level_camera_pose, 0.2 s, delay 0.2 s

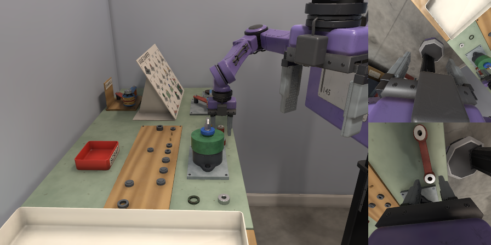R 120 456 943, 0 100 0, 99 0 -10, 46. L 189 167 396, 0 100 0, -51 0 86, 94. Base. Camera 500, -1 41 91, 100 3 0
R530614486500600500599500490046 L547542349500600500449500586094 B500500500

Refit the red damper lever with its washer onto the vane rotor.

R530623486
